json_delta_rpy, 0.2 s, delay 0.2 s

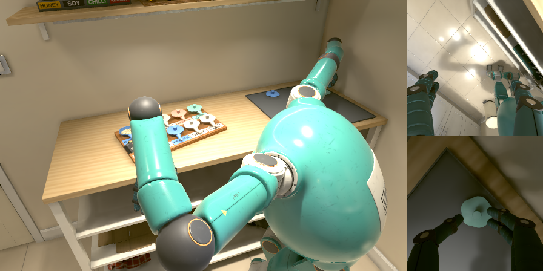R 80 -876 923, 3 -11 -99, -99 -11 -2, 42, tips 0 -30 145, 12 29 147, -12 30 147. L 323 359 1056, 1 0 -100, 0 -100 0, 126, tips 0 75 145, 12 -74 147, -12 -74 147. Base. Camera -62 750 1578, 43 -71 -56, -87 -49 -4

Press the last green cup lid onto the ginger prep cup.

{"right": {"position": {"x": -1.3, "y": 1.3, "z": -9.6}, "rotation": {"roll": 0.0, "pitch": -0.2, "yaw": -0.2}, "grip": 0.25, "thumb": {"thumb_x": 0.0, "thumb_y": 2.0, "thumb_z": 0.0}, "index": {"index_x": 0.0, "index_y": -2.0, "index_z": 0.0}, "middle": {"middle_x": 0.0, "middle_y": -2.0, "middle_z": 0.0}}}
